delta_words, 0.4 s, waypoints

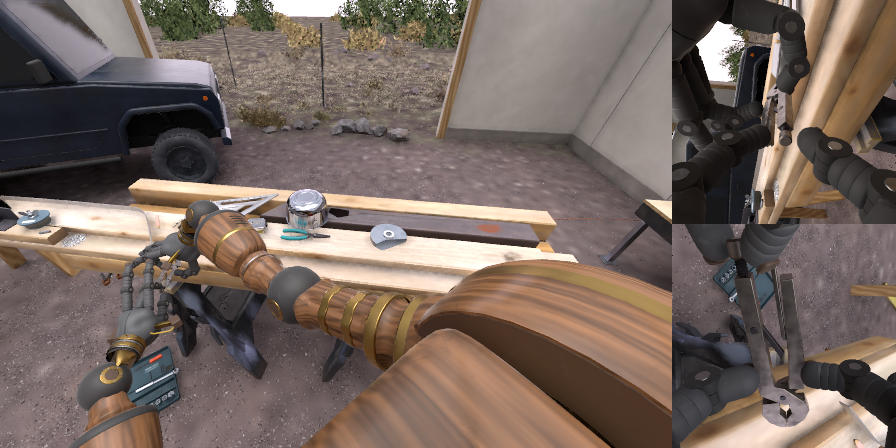R -471 576 478, -64 76 -11, -77 -64 3, 24, tips 0 -24 130, 23 78 145, 0 18 131, -23 78 145. L -451 571 399, -15 18 97, 10 98 -17, 16, tips 0 18 145, 23 -103 129, 0 -16 146, -23 -103 129. Camera 1559, 0 65 76, 100 0 0

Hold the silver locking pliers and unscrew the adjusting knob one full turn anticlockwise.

R up 1 close 14t500515491i500500500m500481489r500500500 L right 0 tipright 1 close 7t500496500i500500500m500505500r500500500
